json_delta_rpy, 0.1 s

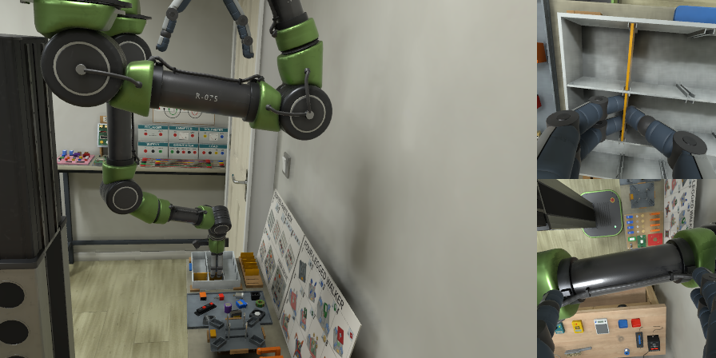R 272 -205 1618, 0 0 -100, 100 0 0, 126, tips 0 -75 146, 12 74 147, -12 74 147. L 359 379 832, 0 -10 -100, 0 100 -10, 0, tips 0 5 144, 12 -8 145, -12 -8 145. Base. Camera 235 -981 1625, 20 93 -30, 98 -18 8

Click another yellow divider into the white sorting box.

{"right": {"position": {"x": 0.1, "y": 0.5, "z": 0.0}}, "left": {"position": {"x": 0.1, "y": 0.4, "z": 2.8}, "thumb": {"thumb_x": 0.0, "thumb_y": 6.9, "thumb_z": 2.9}, "index": {"index_x": 0.0, "index_y": -6.2, "index_z": 2.0}, "middle": {"middle_x": 0.0, "middle_y": -6.2, "middle_z": 2.0}}}
